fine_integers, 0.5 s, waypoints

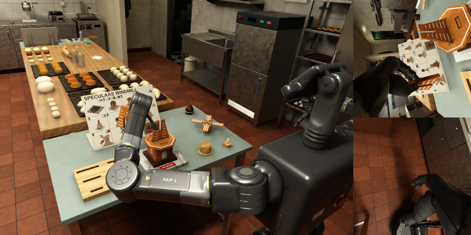R 332 -605 135, 16 24 -96, -66 -70 -28, 86, tips 15 -4 125, 24 98 125, 7 97 126, -10 40 66, -22 39 59. L 635 295 285, 63 39 -67, -52 85 0, 5, tips 15 -35 125, 24 -54 126, 7 -56 125, -10 -43 56, -22 -42 51. Base. Camera -277 630 812, 74 -47 -48, -52 -85 4
33199,-60487,13541,-26601,10484,-849,8620,1484,-391,12463,2411,9765,12514,658,9691,12568,-970,3998,6590,-2169,3932,5942,63548,29464,28536,-6311,22407,2805,507,1475,-3499,12506,2421,-5392,12649,651,-5619,12539,-1046,-4326,5562,-2212,-4191,5112,0,0,0

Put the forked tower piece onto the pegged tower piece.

33198,-60525,13533,-26601,10484,-853,8578,1491,-383,12465,2404,9690,12600,654,9707,12568,-973,3990,6590,-2155,3934,5949,59230,15690,32437,-144,23122,73,0,1832,-5107,12002,2135,-4291,12239,596,-5001,12245,-1067,-4359,5531,-2143,-4108,5080,-2,8,2
